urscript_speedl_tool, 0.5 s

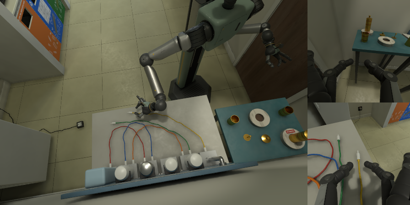R -182 1065 399, -77 63 11, 12 -2 99, 26, tips 0 -23 145, 23 102 129, 0 21 147, -23 103 129. L 879 1007 725, 21 34 -92, -98 2 -22, 26, tips 0 23 145, 23 -102 129, 0 -21 147, -23 -100 132. Base. Camera 1138, -5 92 40, 100 5 0

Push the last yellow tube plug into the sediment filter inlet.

speedl(in_tool([-0.035, -0.002, 0.099, 0.03, 0.00, -0.03]), a=5) # right
rq_move(215) # right
set_thumb([0.000, 0.005, 0.000]) # right
set_index([0.000, 0.002, 0.000]) # right
set_middle([0.000, -0.007, -0.001]) # right
set_ring([0.000, 0.000, 0.001]) # right
speedl(in_tool([0.000, 0.000, 0.000, 0.00, 0.00, 0.00]), a=5) # left
rq_move(203) # left
set_thumb([0.000, 0.000, 0.000]) # left
set_index([0.000, 0.000, 0.000]) # left
set_middle([0.000, 0.000, 0.000]) # left
set_ring([0.000, 0.000, 0.000]) # left
set_base([0.000, 0.000, 0.000])
